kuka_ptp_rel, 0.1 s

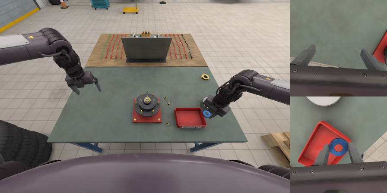R joints 105 74 -125 108 -69 -2 -8, 400 -377 108, -1 0 -100, -76 -65 0, 44. L joints 122 52 -131 98 -72 16 -38, 494 320 216, 0 0 -100, 18 -98 0, 110. Torso joints 784. Base. Head 0 55. Camera 127 -1 684, 57 0 -82, 0 -100 0

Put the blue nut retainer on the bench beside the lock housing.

R: PTP_REL {A1 -1.91, A2 1.59, A3 -0.55, A4 -2.85, A5 2.58, A6 0.16, A7 -1.04}
R: GRIP(34.2)
